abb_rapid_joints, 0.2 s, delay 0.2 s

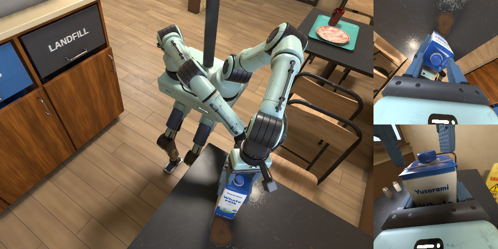R joints -51 86 22 60 35 -73 121, 389 404 161, 96 28 -7, 28 -96 0, 72. L joints 35 16 23 78 -24 76 -152, 372 400 241, 0 0 -100, 63 -78 0, 58. Torso joints 282. Camera 744 417 859, -55 -32 -77, -56 83 6
T_ROB_R: MoveAbsJ [-51.0,86.2,22.2,60.2,35.5,-73.3,121.1], vmax, fine, tool0;
T_ROB_R: g_MoveTo 72.4;
T_ROB_L: MoveAbsJ [34.7,15.6,23.2,77.8,-24.5,75.7,-151.6], vmax, fine, tool0;
T_ROB_L: g_MoveTo 58.2;
Set_torso [282.4];

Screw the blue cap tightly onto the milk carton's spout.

T_ROB_R: MoveAbsJ [-51.0,86.1,22.2,60.5,35.3,-73.2,121.3], vmax, fine, tool0;
T_ROB_R: g_MoveTo 94.0;
T_ROB_L: MoveAbsJ [34.1,15.4,23.6,75.8,-24.5,78.1,-152.4], vmax, fine, tool0;
T_ROB_L: g_MoveTo 58.1;
